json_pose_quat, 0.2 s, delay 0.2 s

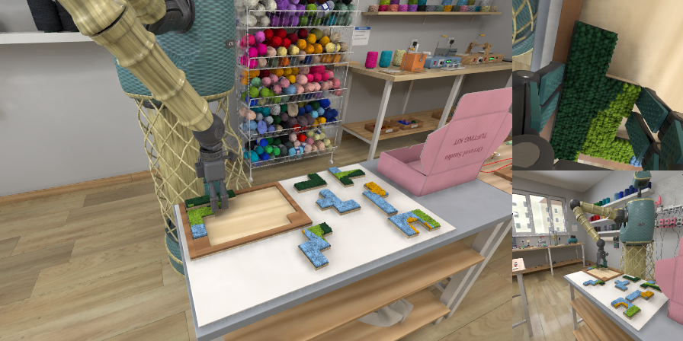R 372 -412 52, 0 0 -100, 75 -67 0, 78. Camera 774 -937 537, -38 77 -51, 90 44 -1
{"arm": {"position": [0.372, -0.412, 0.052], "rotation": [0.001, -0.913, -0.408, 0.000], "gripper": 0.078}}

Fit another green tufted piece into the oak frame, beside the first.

{"arm": {"position": [0.372, -0.413, 0.041], "gripper": 0.067}}
